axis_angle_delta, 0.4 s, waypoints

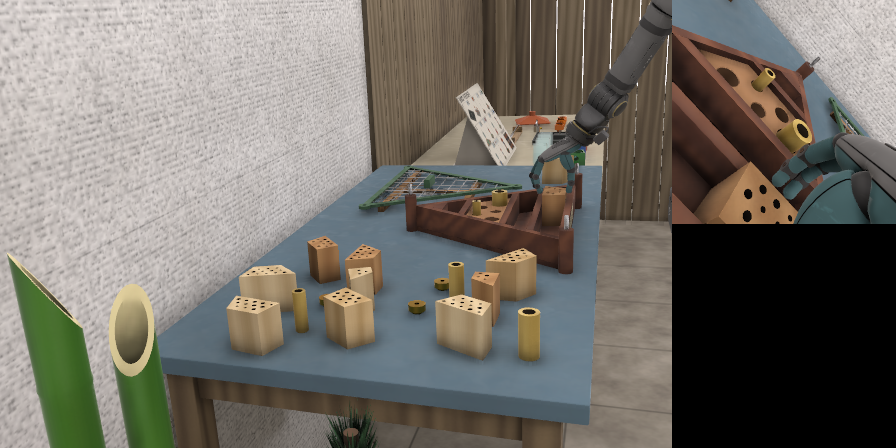R 398 -206 87, 0 -1 -100, 100 0 0, 47, tips 12 8 105, 20 68 105, 6 68 105. Base. Camera 291 1367 491, 35 -89 -28, -93 -35 -8

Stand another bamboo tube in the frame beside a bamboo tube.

position: 7.1 13.3 3.2; rotation: 0.12 -0.48 -0.87 0.6; gripper: 5.1; thumb: 0.0 -0.1 0.0; index: 0.0 0.3 0.0; middle: 0.0 0.3 0.0
base: 0.0 0.0 0.0
